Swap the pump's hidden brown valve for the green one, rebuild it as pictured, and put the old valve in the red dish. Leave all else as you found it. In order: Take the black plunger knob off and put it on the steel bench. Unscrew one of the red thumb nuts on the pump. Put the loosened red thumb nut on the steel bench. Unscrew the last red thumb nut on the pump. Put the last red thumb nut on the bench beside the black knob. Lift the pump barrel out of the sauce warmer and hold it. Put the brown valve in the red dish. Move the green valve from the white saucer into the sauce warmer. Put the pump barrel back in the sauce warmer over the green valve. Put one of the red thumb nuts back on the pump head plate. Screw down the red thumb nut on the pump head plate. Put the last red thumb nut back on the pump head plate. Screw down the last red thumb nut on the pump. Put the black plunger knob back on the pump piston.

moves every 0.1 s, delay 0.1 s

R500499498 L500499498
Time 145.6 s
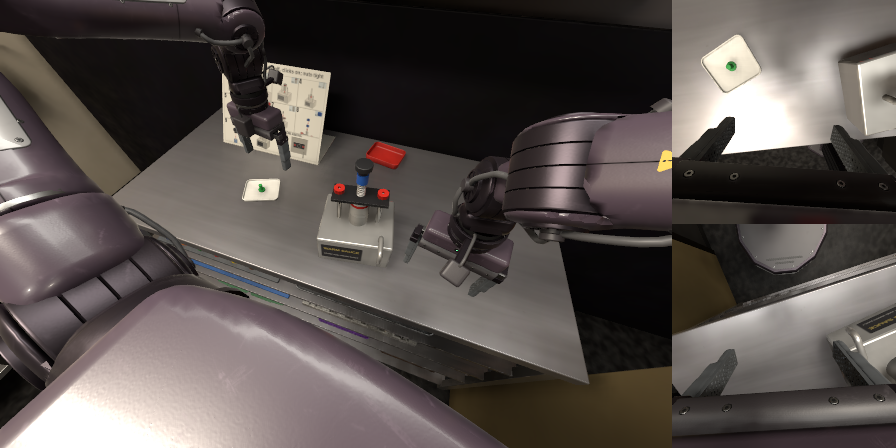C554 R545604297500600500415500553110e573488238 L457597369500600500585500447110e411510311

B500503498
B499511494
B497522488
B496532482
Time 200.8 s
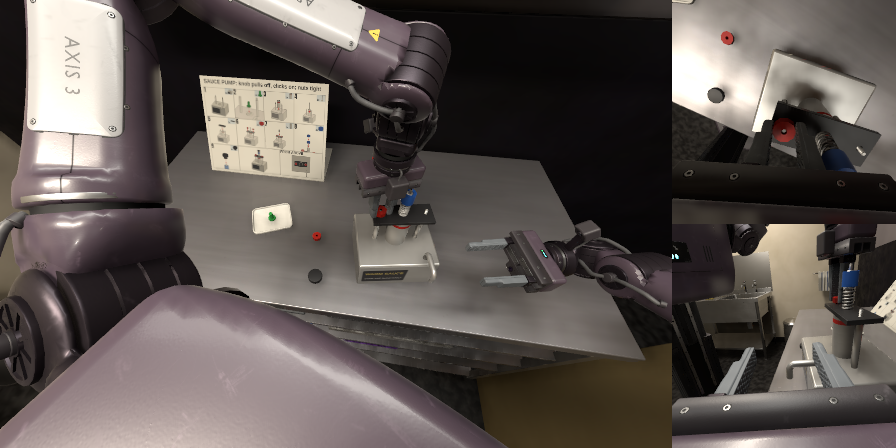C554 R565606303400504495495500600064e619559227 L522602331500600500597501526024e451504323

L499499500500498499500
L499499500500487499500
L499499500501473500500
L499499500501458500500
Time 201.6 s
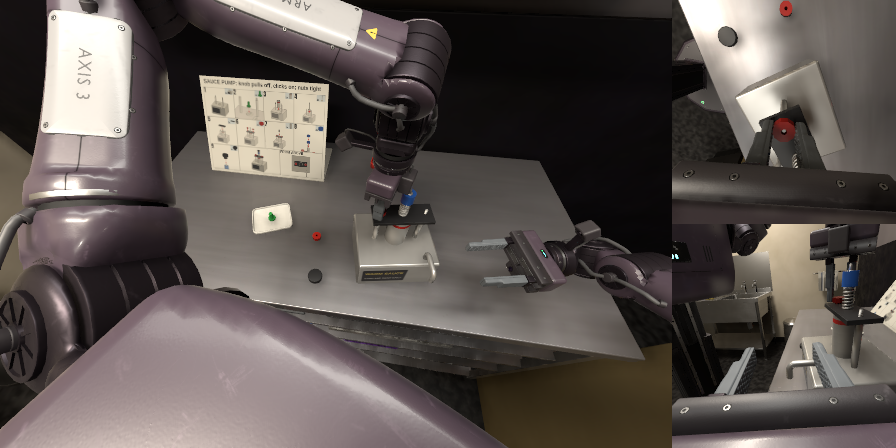C554 R565606303400504495495500600064e619559227 L522602331500600500535500594024e450509326

L499499499500442500500e501508505
L499499499500442500500
L499499499500442500500e502499500
L499499499500442500500
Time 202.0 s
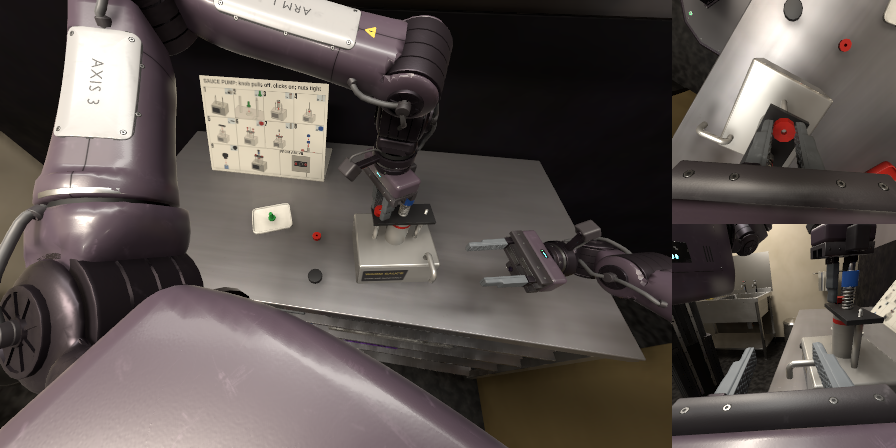C554 R565606303400504495495500600064e619559227 L522601331500600500448500586024e449513329

L499499499500442500500e502499500
L499499499500442500500e503498499
L499499499500442500500
L499499499500442500500e503499499
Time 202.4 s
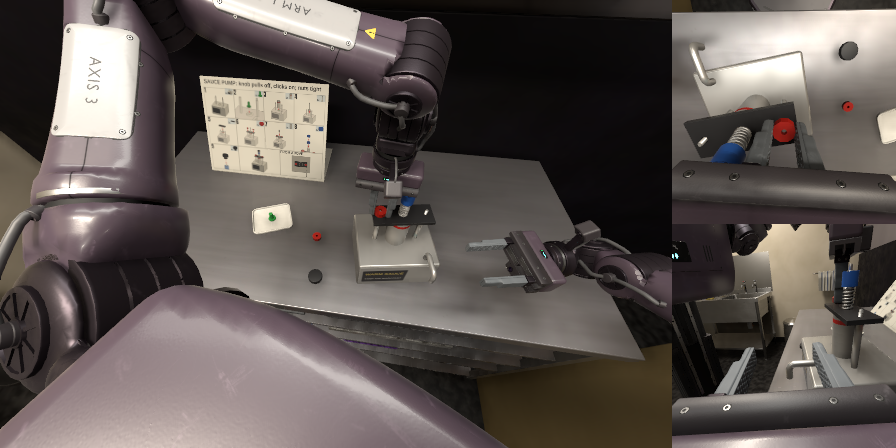C554 R565606303400504495495500600064e619559227 L522602331500600500401500514024e450512328

L499499499500441500500
L499499499501442500500e503500500
L500499499500442500500e504497498
L500499499500442500500
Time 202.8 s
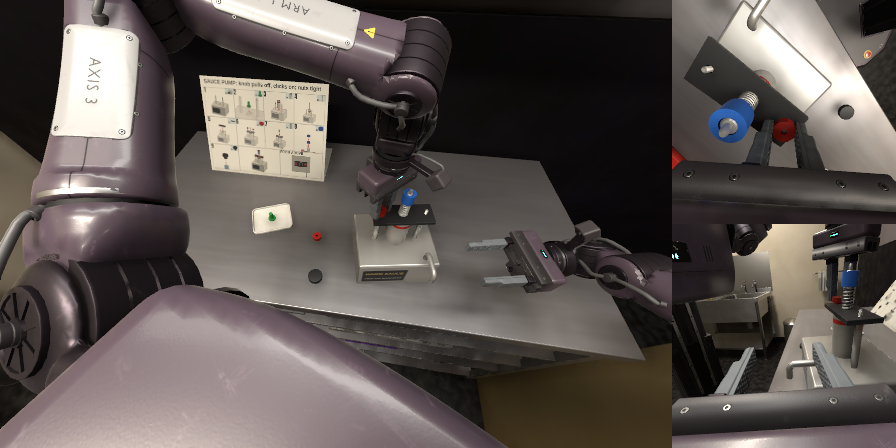C554 R565606303400504495495500600064e619559227 L522601331500600500427500431024e449512328

L500499499500442500500e503501501
L500499499500441500500e503498499
L500499499500441500500
L500499499500442500500e502499500
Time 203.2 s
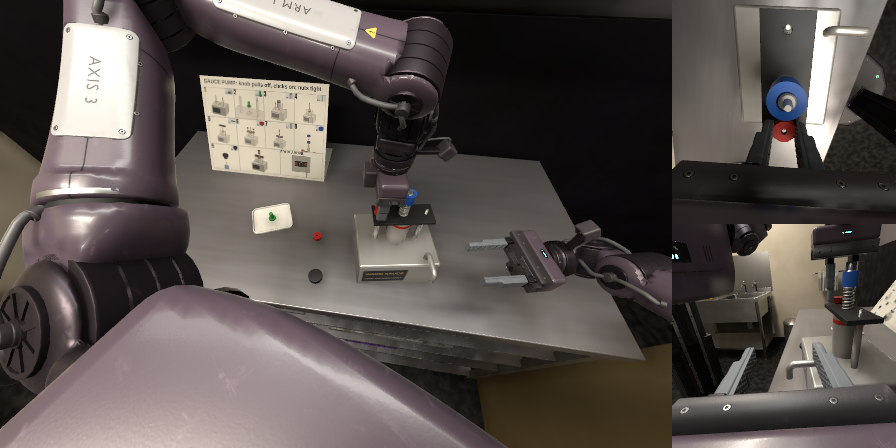C554 R565606303400504495495500600064e619559227 L522601331500600500509500400024e450512328

L500499499500445499500e502497499
L500499499500458499500
L500499499500473500500
L500499500500487500500
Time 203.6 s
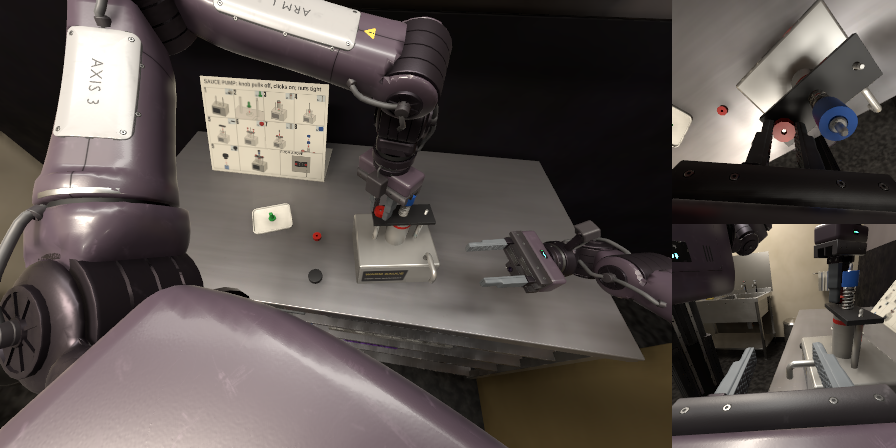C554 R565606303400504495495500600064e619559227 L522602331500600500573500431024e450513329

hold
hold
hold
L500499500500502499510
L500499500500507499508
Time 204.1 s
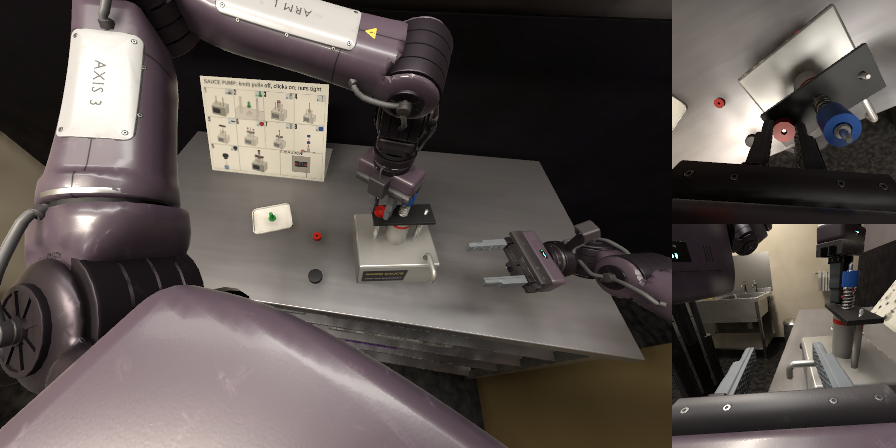C554 R565606303400504495495500600064e619559227 L522602331499600500577500437024e450513329

L500499500500527500500e503494496
L499499499500547500500
L499499498500555500500
L499499499500557499500e503490494
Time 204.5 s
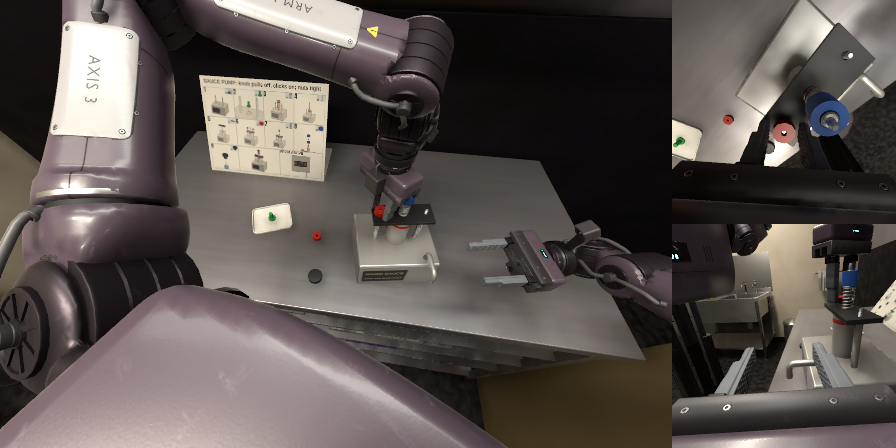C554 R565606303400504495495500600064e619559227 L522601331500600500547500412032e450511328

L498499499500557500500
L498499499500557500500
L499500500500557500500e504491494
L499500500500556500500
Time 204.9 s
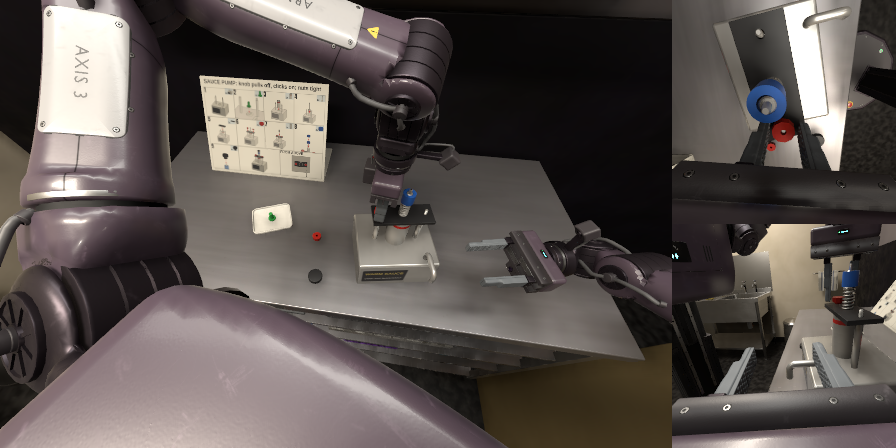C554 R565606303400504495495500600064e619559227 L522601331500600500462500407032e450507325

L499499499500556500500e502499499
L499499499500557499500
L499500500500556499500e501502502
L498499499501556500500
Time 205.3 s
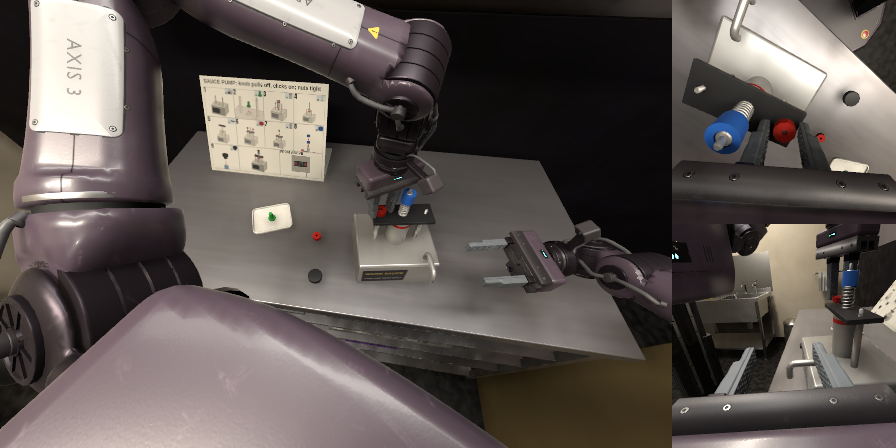C554 R565606303400504495495500600064e619559227 L522601331500600500405500469032e451505324

L499499499501557500500e503501501
L499499499500557500500
L499500499500556500500e503501501
L499500499500556500500e502502502
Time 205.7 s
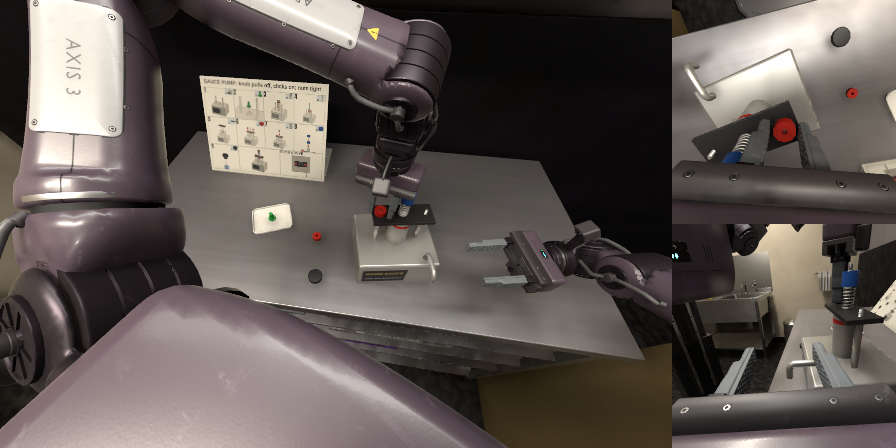C554 R565606303400504495495500600064e619559227 L522601331500600500415500553032e451505324

L499500499500557500500
L499499500500557500500e502502501
L499499499500556500500
L499499499500556500500e502502502
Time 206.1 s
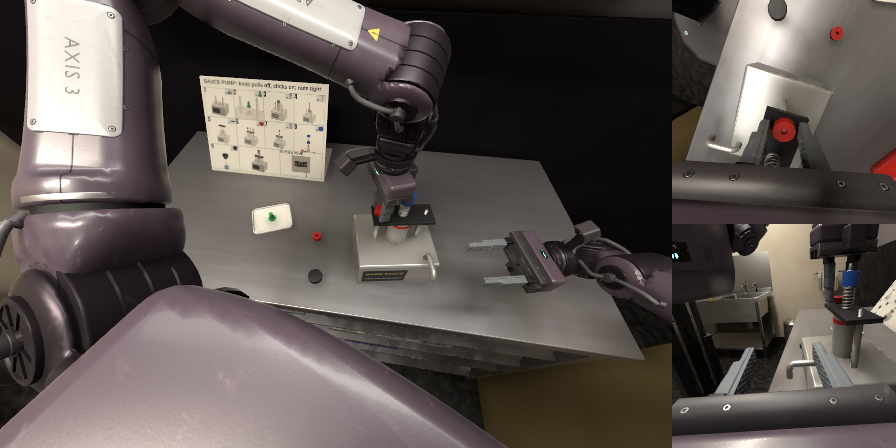C554 R565606303400504495495500600064e619559227 L522601331500600500486500599032e451505324

L499499499500557500500
L498500500500557500500e502501501
L499500499500556500500
L499499499500554500484
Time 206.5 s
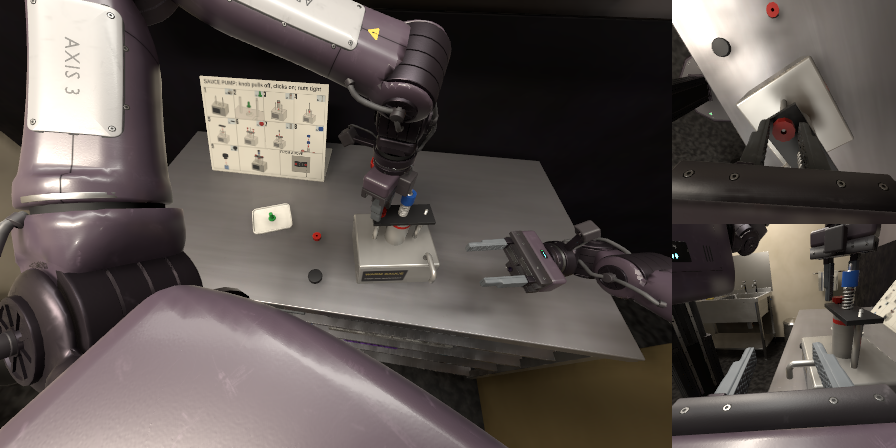C554 R565606303400504495495500600064e619559227 L522601331500600500567500574032e451505324

L499499499500544500500
L499499499500529500500
L499500499500503500500
L499499500500478500500
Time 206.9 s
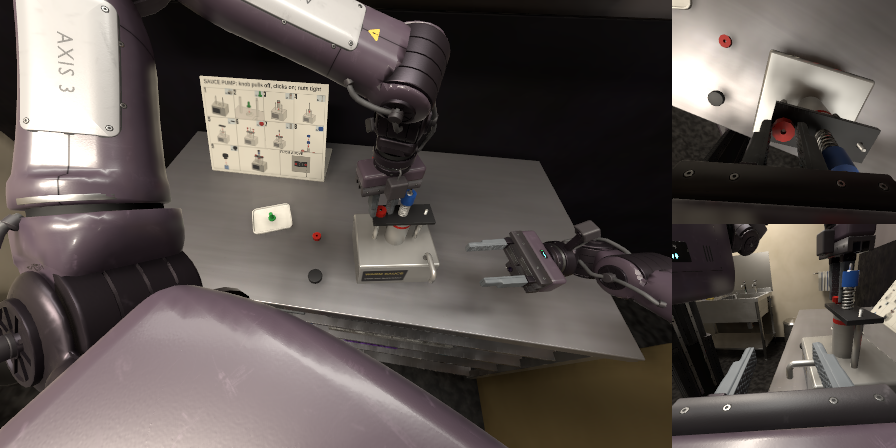C554 R565606303400504495495500600064e619559227 L522601331500600500598500518024e451502322

L499499500500458500500
L499499500500446500500
L499499500500442500490
L499499500500442500500
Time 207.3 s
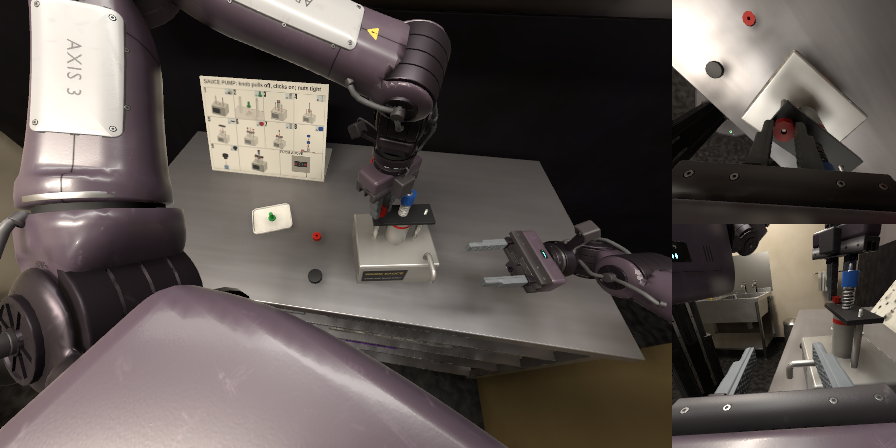C554 R565606303400504495495500600064e619559227 L522601331500600500574500568023e451506325

L499499500500442500500
L499499499500442500500e501509506
L499499499501442500500
L499499499501442500500e502505503
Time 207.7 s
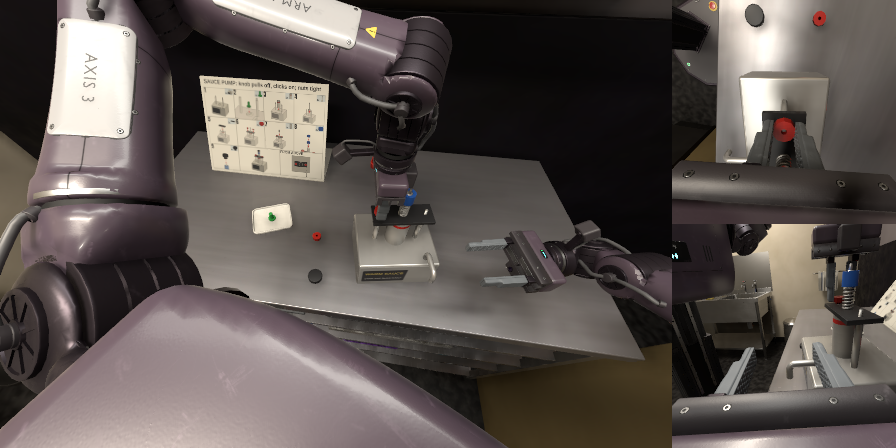C554 R565606303400504495495500600064e619559227 L522601331500600500493500600023e450511328

L499499499500441500500e503499499
L499499499500441500500
L499499499500442500500e503499500
L499499499500442500500e503497499
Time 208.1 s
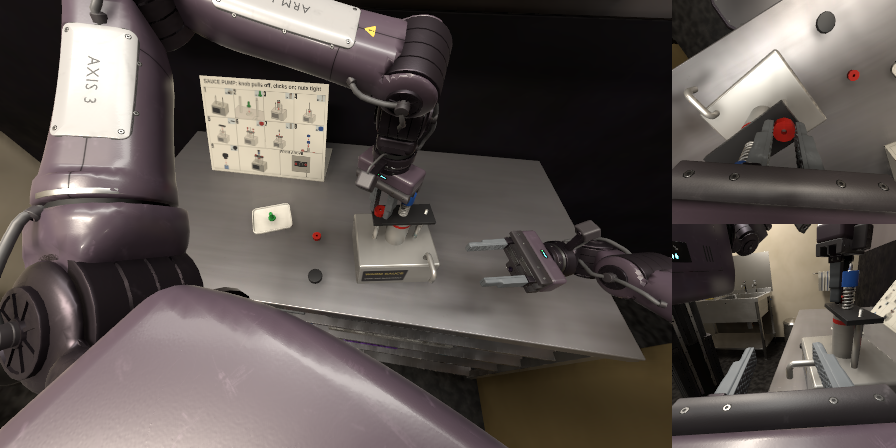C554 R565606303400504495495500600064e619559227 L522601331500600500418500557023e449512329

L499499499500442500500
L499499499500442500500e503501500
L499499499500442500500e503498499
L499499499500442500500e503501501
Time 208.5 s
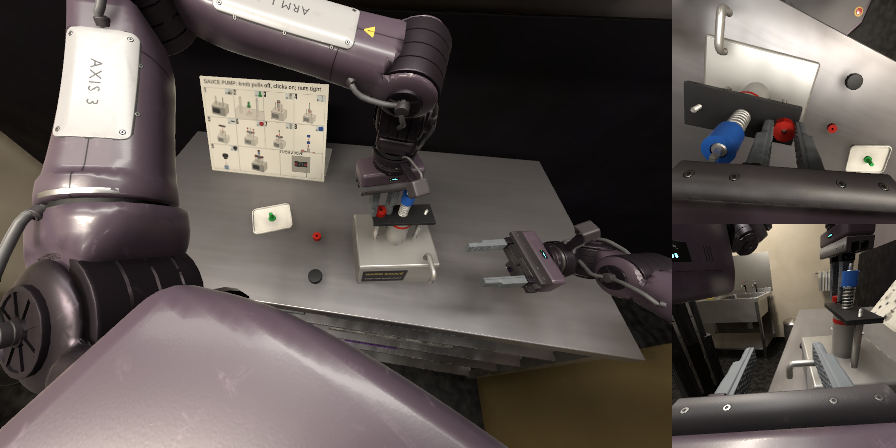C554 R565606303400504495495500600064e619559227 L522601331500600500404500471023e449512328

L500499499500442500500e503499499
L500499499500441500500
L500499499500441500500e503500500
L500499499500442500500e503497499
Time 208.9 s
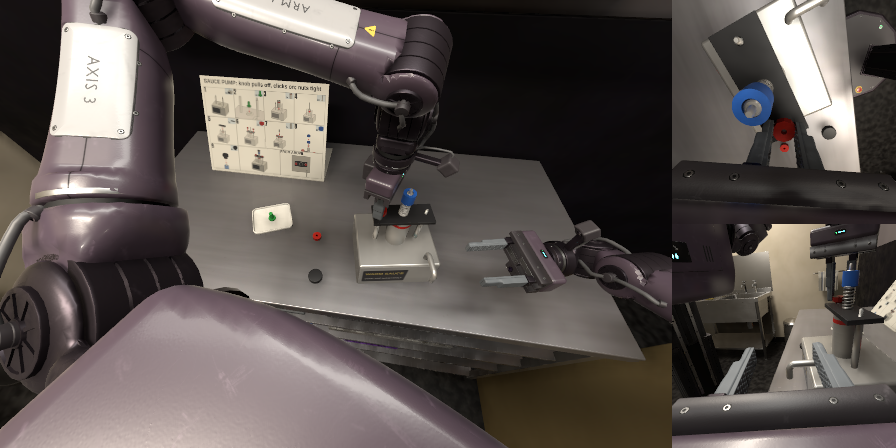C554 R565606303400504495495500600064e619559227 L522601331500600500463500407023e449512329

L500499499500442500500e502501501
L500499499500443500500e503499500
L500499500500450500500
L500499500500461500500e502503502
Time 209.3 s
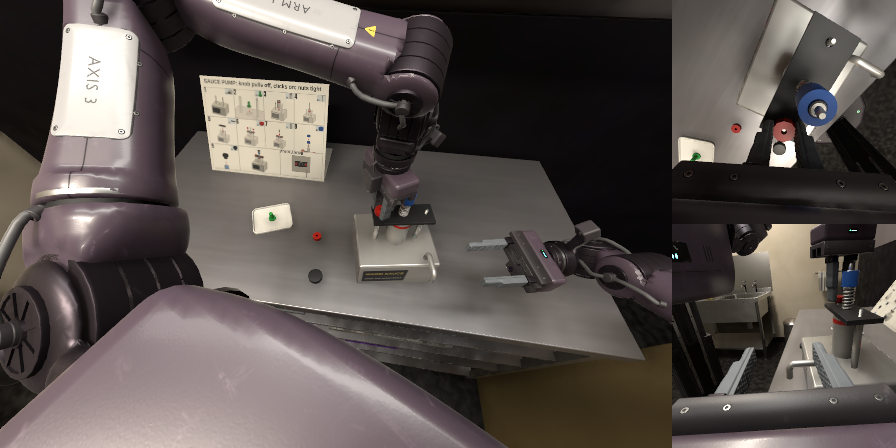C554 R565606303400504495495500600064e619559227 L522601331500600500549500413023e450512328

L500499500500478500500
L500499500500492500500
hold
hold
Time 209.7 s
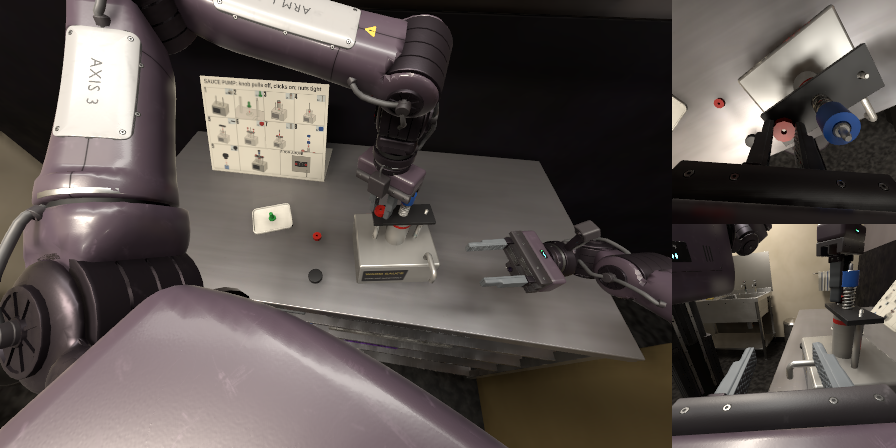C554 R565606303400504495495500600064e619559227 L522601331500600500578500437023e450513329

L499500499500500500500
hold
hold
hold
L499499499500500500500
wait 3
L499499499500500500510
L499499499500503500509
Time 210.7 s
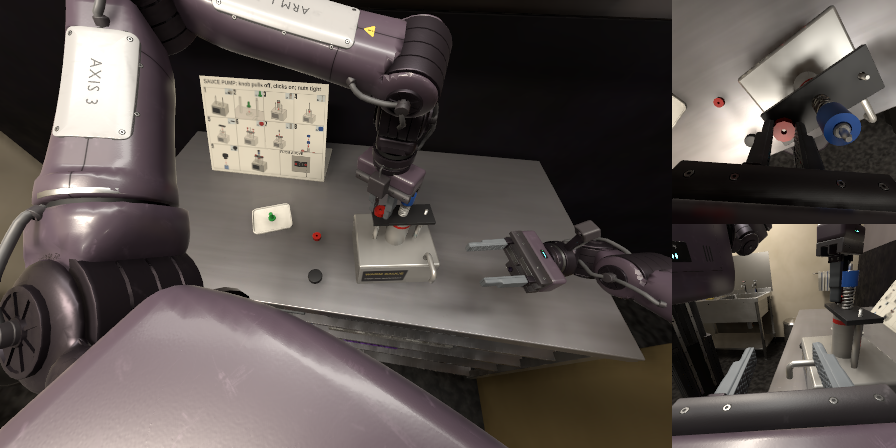C554 R565606303400504495495500600064e619559227 L522601331500600500578500438023e449513329

L499499500500509500500
L499499500500527500500
L500499500500546500500e504492495
L499500499500555500500
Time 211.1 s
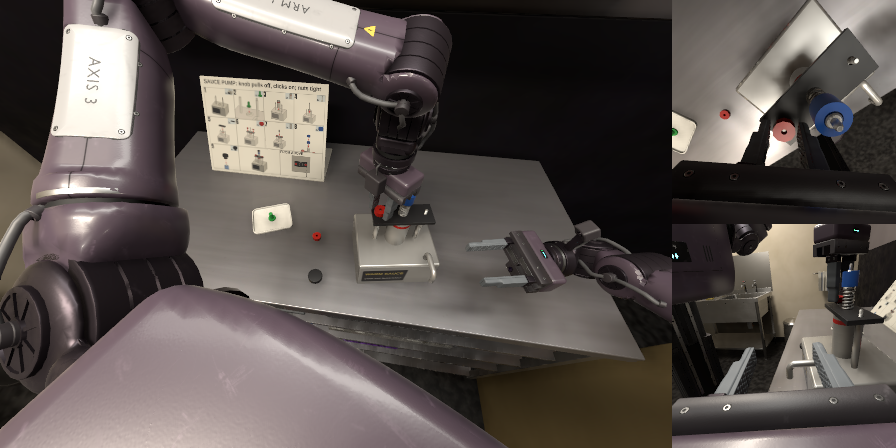C554 R565606303400504495495500600064e619559227 L522601331500600500556500417032e449512329

L499500499501557500500
L499499499500557500500e504490494
L499499499500557500500
L499499499500556500500e505490493
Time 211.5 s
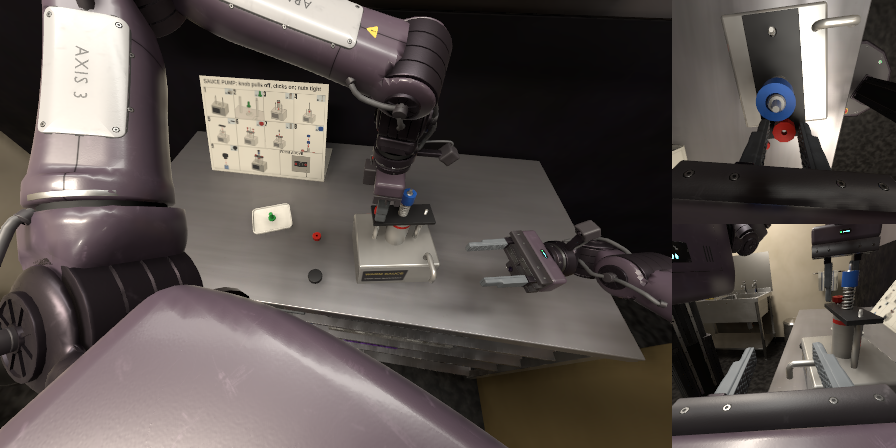C554 R565606303400504495495500600064e619559227 L522601331500600500472500404032e450508326

L499500499500556500500e503495497
L499499500500557500500
L498500500500557500500e502500500
L499500500500556499500e501503502
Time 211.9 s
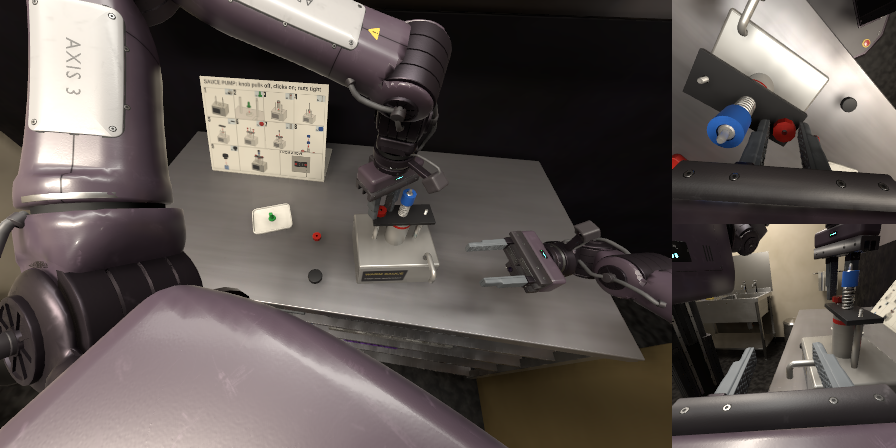C554 R565606303400504495495500600064e619559227 L522601331500600500409500460032e451505324

L499500499500556500500
L499499499500557500500e502502501
L499499499500557500500
L499499499500556500500e502502502
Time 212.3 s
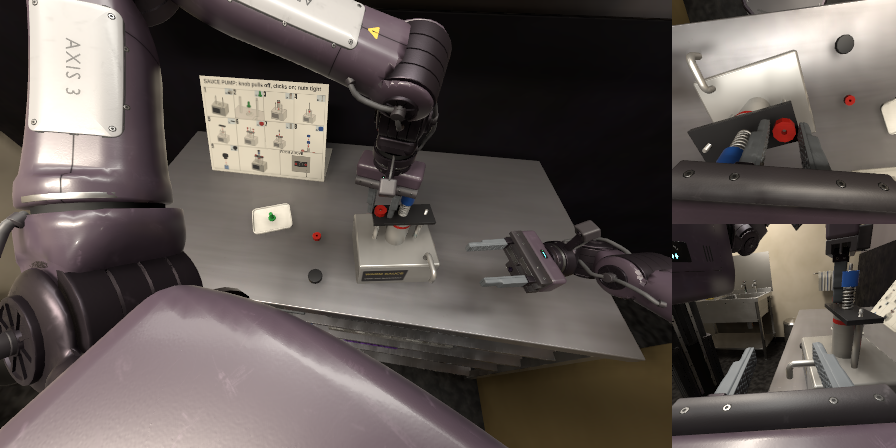C554 R565606303400504495495500600064e619559227 L522601331500600500410500544032e451505324

L499499499500557500500
L499500500500557499500e502500501
L499500499500556499500e501502502
L498499499500556500500
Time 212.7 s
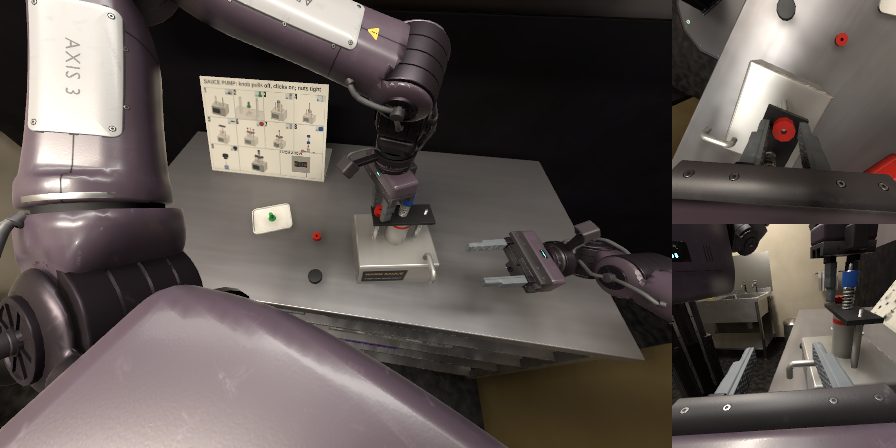C554 R565606303400504495495500600064e619559227 L522601331500600500476500597032e451505324

L498499499500557500500e502502501
L499499499500557500500
L499500500500556500500e503502502
L499499499500557500500
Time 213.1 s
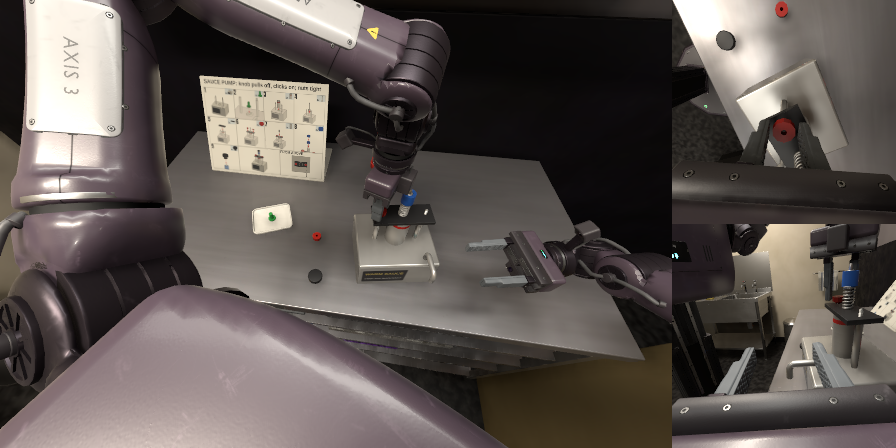C554 R565606303400504495495500600064e619559227 L522601331500600500559500581032e451505323

L499499499500555500484
L499500499500544500500
L499500499500528500500
L499499499500503500500
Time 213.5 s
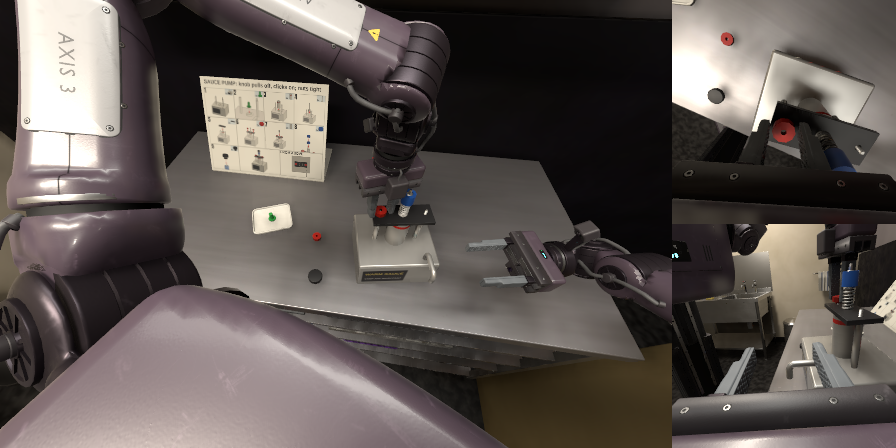C554 R565606303400504495495500600064e619559227 L522602331500600500598500521032e451503322

L499499499500478500500
L499499500500458500500
L499499500500446499500
L499499500500443500500
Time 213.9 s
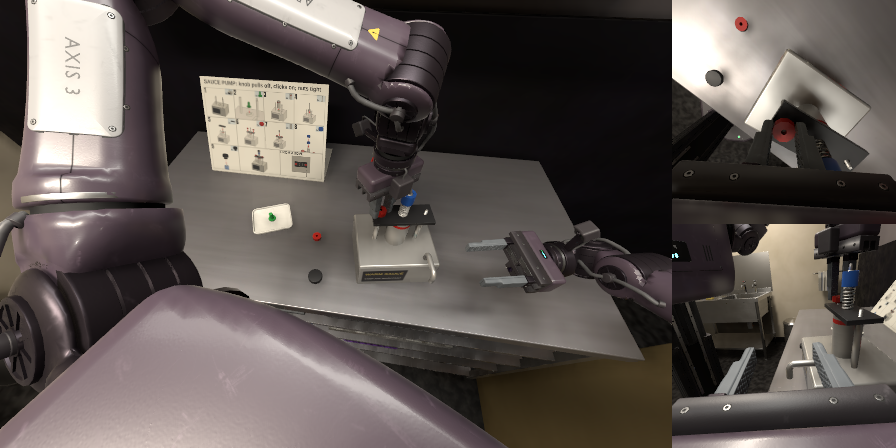C554 R565606303400504495495500600064e619559227 L522601331500600500581500558024e451505323

L499499500500442500500e501510507
L499499500500441500500
L499499500500442500500
L499499500500442500500e501508505
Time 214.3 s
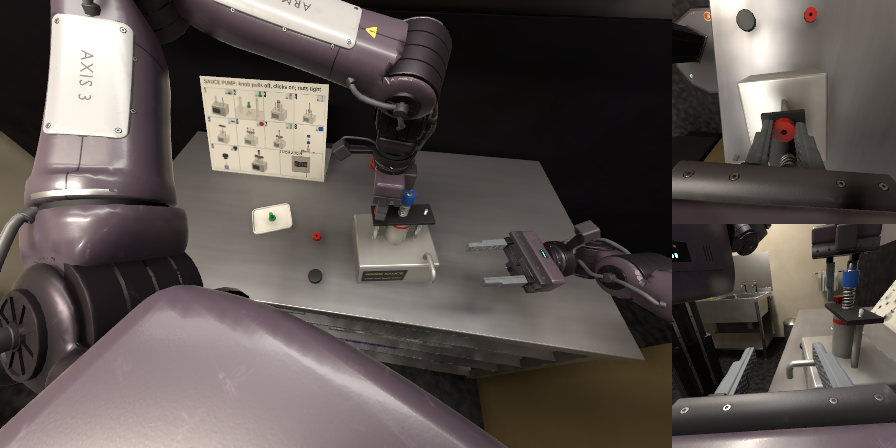C554 R565606303400504495495500600064e619559227 L522601331500600500505500600024e450509327

L499499500500442500500
L499499499501442500500e502501501
L499499499501442500500e503499500
L499499499500442500500e503500500
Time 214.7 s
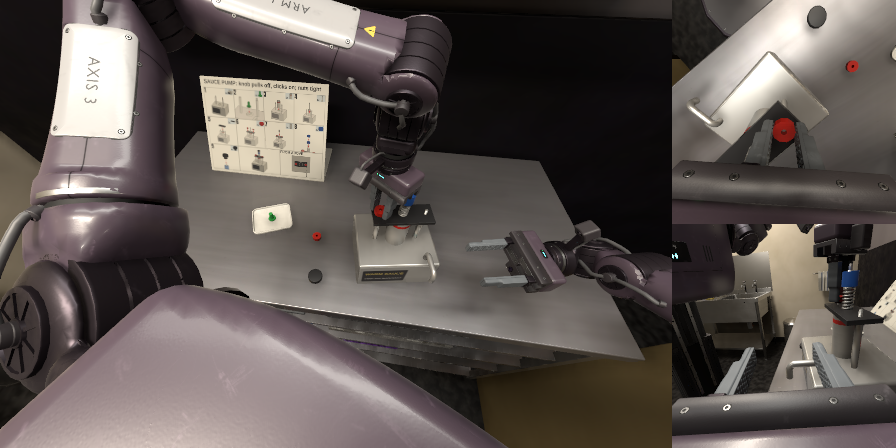C554 R565606303400504495495500600064e619559227 L522601331500600500425500567024e449512328

L499499499500441500500e503498499
L499499499500441500500
L499499499500442500500e503499499
L499499499500442500500e504498498
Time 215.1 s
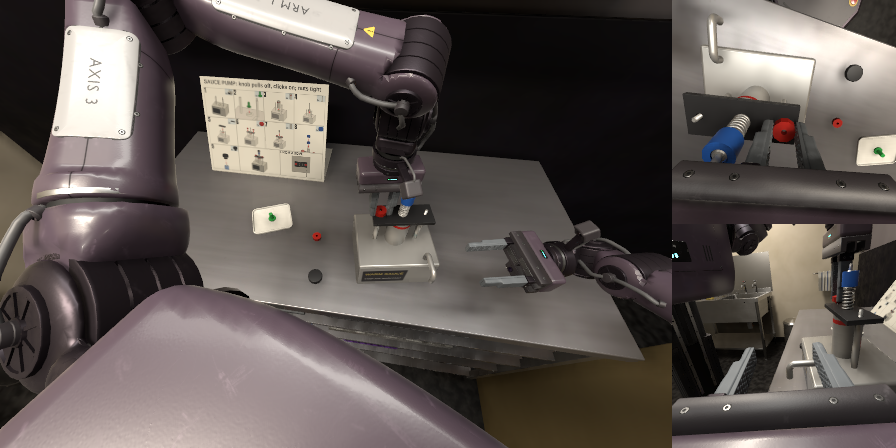C554 R565606303400504495495500600064e619559227 L522601331500600500401500483024e449512329

L499499499500442500500
L499499499500442500500e503500500
L499499500500442500500
L499499499500442500500e503500500
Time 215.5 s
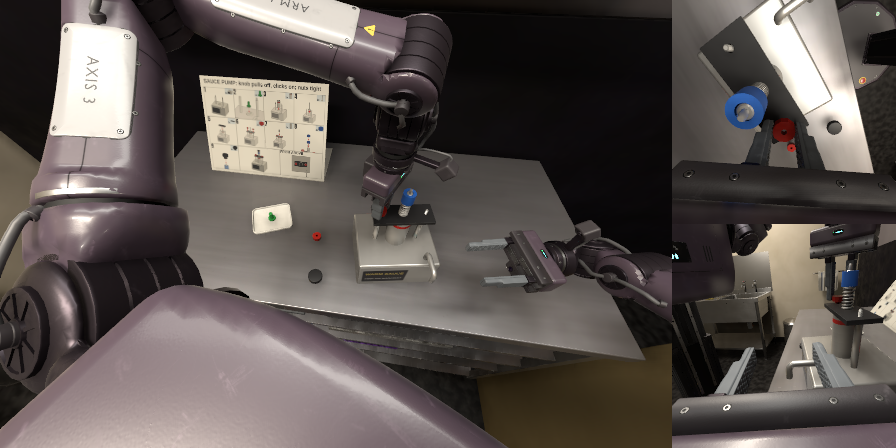C554 R565606303400504495495500600064e619559227 L522601331500600500451500413024e449512328

L499499500500441500500e503497499
L499499500500441500500
L499499500500443500500e503499499
L499499500500450500500e503496497
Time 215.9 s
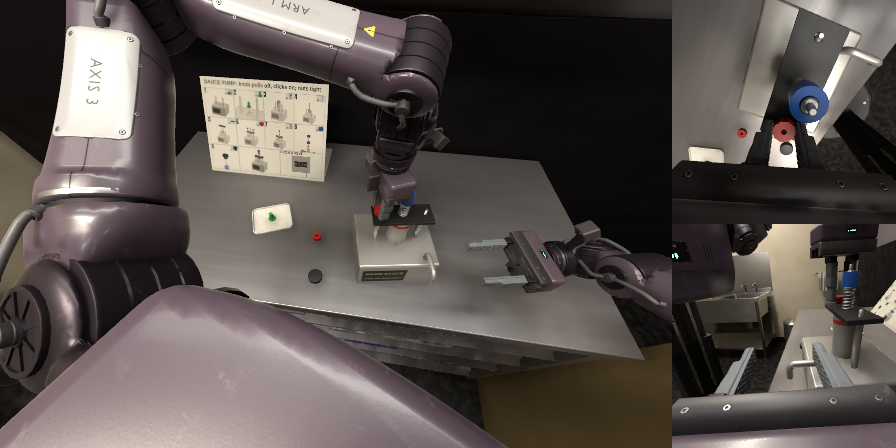C554 R565606303400504495495500600064e619559227 L522601331500600500538500408024e449513329

L499499500500460500500
L499499500500476500500
hold
hold
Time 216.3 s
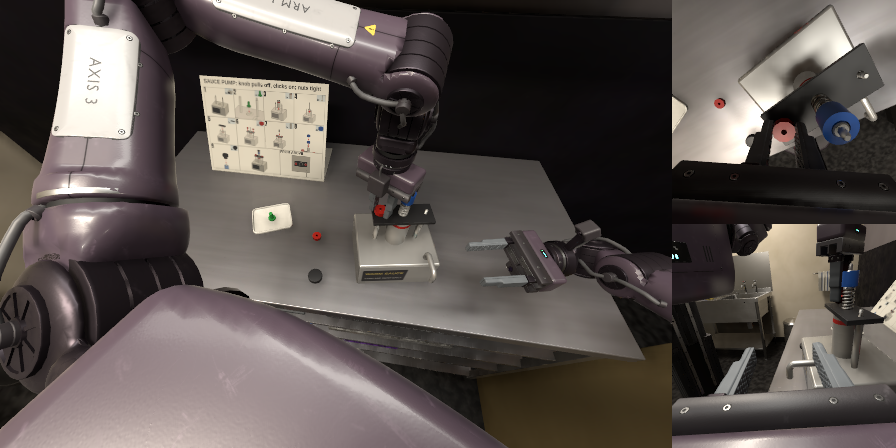C554 R565606303400504495495500600064e619559227 L522601331500600500577500437024e449512329

hold
L499499500500502500510
L499499500500508500508
L499499500500528500500e503494497
L499499500500547500500
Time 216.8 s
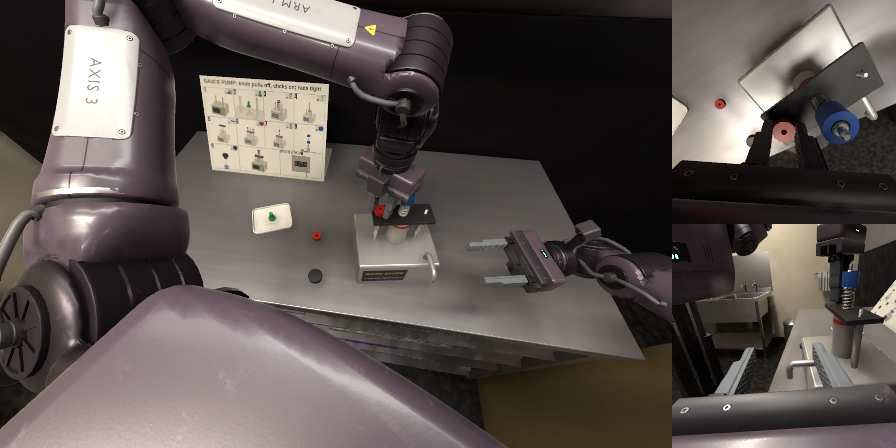C554 R565606303400504495495500600064e619559227 L522601331500600500574500433026e449512329

L499499499500555500500e504490494
L499500498500557500500
L499499498500557499500
L499500499500557500500e504490493
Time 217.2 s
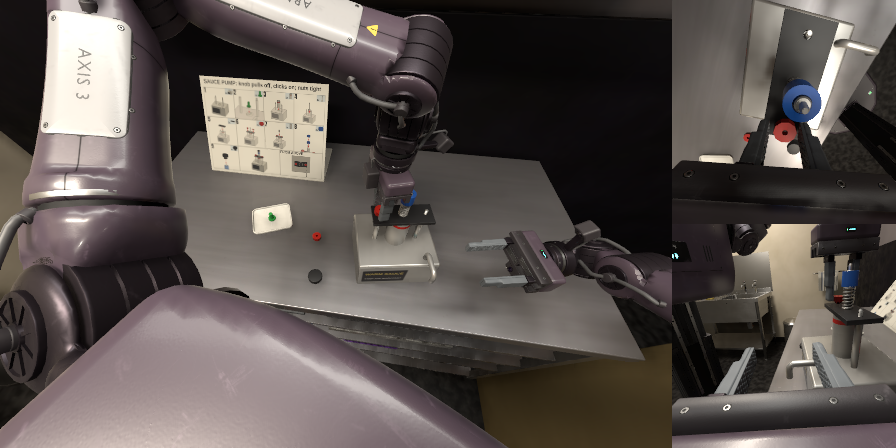C554 R565606303400504495495500600064e619559227 L522601331500600500505500400032e450508326

L499499500501556500500
L499499499500556500500e503497498
L499499499500557500500
L499500500500557500500e502500501
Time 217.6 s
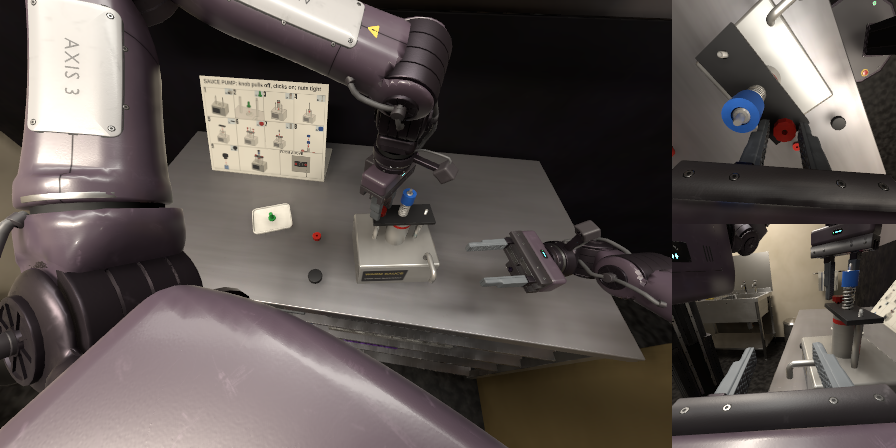C554 R565606303400504495495500600064e619559227 L522601331500600500427500432032e451505324

L498500499500556500500
L498500499500556500500e502500500
L499499499500557500500e501503502
L500499499500557499500
